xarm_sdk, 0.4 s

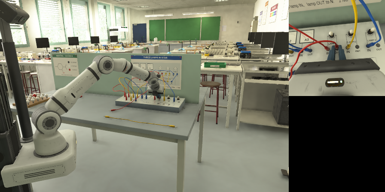R 778 366 72, 41 50 -76, 78 -63 0, 10. Base. Camera 260 -1012 525, 27 92 -29, 96 -29 -3
arm.set_servo_cartesian([778.2, 366.5, 72.3, -179.9, -40.5, 50.9])
arm.set_gripper_position(78)
base.move(0.0, 0.0, 0.0)

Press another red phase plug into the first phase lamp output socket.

arm.set_servo_cartesian([777.4, 366.5, 58.7, -179.6, -40.2, 50.7])
arm.set_gripper_position(3)
